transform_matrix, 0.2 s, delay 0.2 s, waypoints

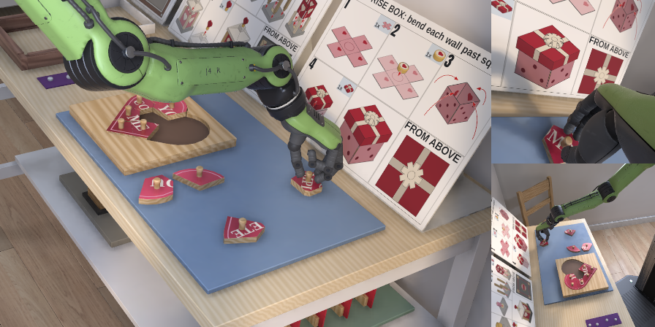R 529 -477 41, 1 5 -100, 56 -83 -4, 16, tips 15 31 124, 24 62 126, 6 62 126, -10 40 66. Base. Camera -519 -1012 795, 71 45 -54, 58 -81 9
matrix: 0.828 0.560 0.010 0.529 0.559 -0.828 0.049 -0.477 0.035 -0.035 -0.999 0.041; gripper: 0.016; thumb: 0.015 0.031 0.124; index: 0.024 0.062 0.126; middle: 0.006 0.062 0.126; ring: -0.010 0.040 0.066
base: 0.000 0.000 0.000

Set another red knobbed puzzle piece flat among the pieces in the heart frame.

matrix: 0.762 0.648 -0.001 0.530 0.648 -0.762 0.009 -0.476 0.005 -0.007 -1.000 0.041; middle: 0.006 0.063 0.126; ring: -0.010 0.040 0.065
